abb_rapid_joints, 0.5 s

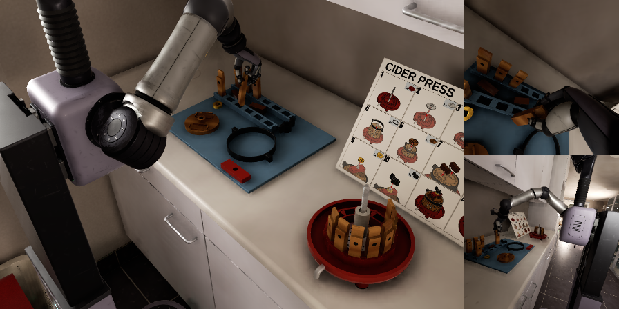R joints 128 -7 41 79 -61 -55 92, 536 79 138, -20 12 -97, 88 -42 -23, 10, tips 13 28 104, 20 50 106, 5 50 106, -8 35 48. Torso joints 842. Base. Camera -233 -891 868, 46 63 -63, 78 -63 -7
MoveAbsJ [127.9,-7.1,41.1,78.8,-60.5,-55.3,91.8], vmax, fine, tool0;
g_MoveTo 9.7;
Set_thumb [12.8,27.9,104.4];
Set_index [20.3,50.2,105.5];
Set_middle [5.3,50.2,105.7];
Set_ring [-8.0,34.5,47.8];
Set_torso [841.6];
Set_base [0.0,0.0,0.0];

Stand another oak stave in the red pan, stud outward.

MoveAbsJ [135.4,-1.6,33.2,90.3,-57.2,-56.9,111.0], vmax, fine, tool0;
g_MoveTo 0.0;
Set_thumb [13.8,39.1,100.5];
Set_index [19.2,44.1,103.6];
Set_middle [4.9,44.1,103.2];
Set_ring [-8.5,35.0,47.3];
Set_base [0.1,-0.2,0.0];
